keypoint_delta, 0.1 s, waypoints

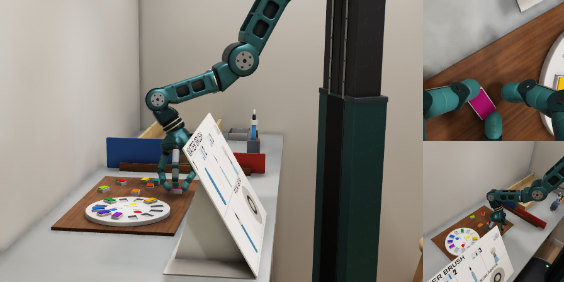R -93 522 1868, -2 90 -44, -89 -22 -41, 28, tips 0 -24 152, 15 9 150, -22 13 152. Camera 567, 0 21 98, 100 -1 0

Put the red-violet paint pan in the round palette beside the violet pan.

R484478473467496487492500506t500504498i500500500m506497498
